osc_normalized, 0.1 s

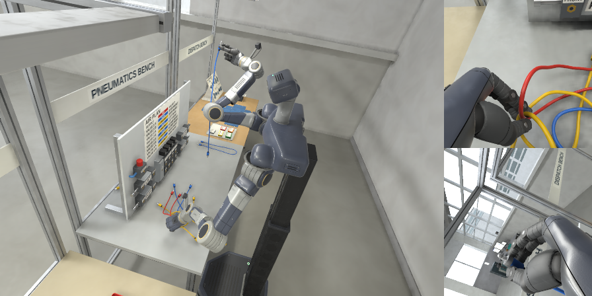R 412 -341 1774, 97 11 23, 13 -99 -7, 9, tips 15 35 124, 24 59 125, 6 59 125, -10 43 56, -22 42 51. L 439 141 904, 3 -43 -90, -86 -46 19, 1, tips 17 -33 125, 26 -46 124, 5 -53 124, -10 -43 56, -22 -42 51. Base. Camera 125 981 2047, 12 -82 -55, -96 -24 14

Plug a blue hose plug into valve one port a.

[0.000, 0.000, 0.000, 0.000, 0.000, 0.000, 1.00, 0.000, 0.000, 0.000, 0.000, 0.000, 0.000, 0.000, 0.000, 0.000, 0.000, 0.000, 0.000, 0.000, 0.000, 0.000, 0.003, 0.005, -0.010, 0.000, 0.000, 0.000, 1.00, 0.000, 0.000, 0.000, 0.000, 0.000, 0.000, 0.000, 0.000, 0.000, 0.000, 0.000, 0.000, 0.000, 0.000, 0.000, 0.000, 0.000, 0.000]
